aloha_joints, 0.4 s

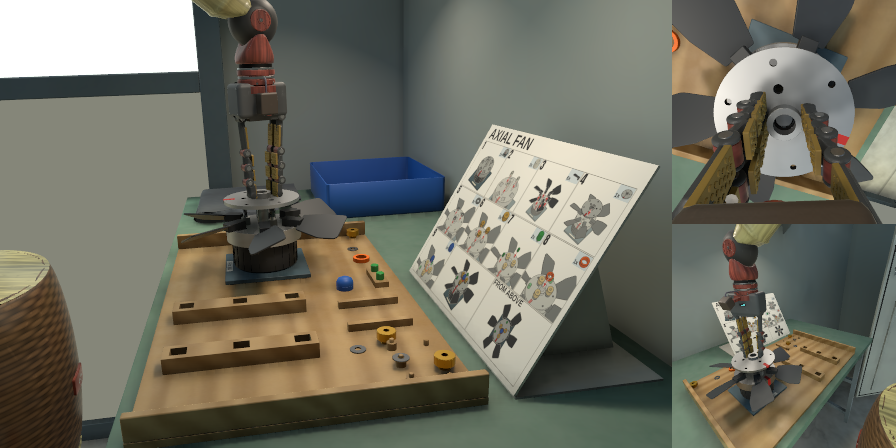R joints -13 2 29 97 0 52 84, 531 112 170, -1 -1 -100, -95 -32 1, 31. Torso joints 146. Base. Camera 416 -909 387, 23 93 -28, 97 -24 -3
[-0.221, 0.031, 0.511, 1.689, -0.006, 0.912, 1.472, 0.23, 0.146, 0.000, 0.000, 0.000]

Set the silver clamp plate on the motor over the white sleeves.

[-0.220, 0.039, 0.522, 1.692, -0.004, 0.892, 1.470, 0.18, 0.146, 0.000, 0.000, 0.000]
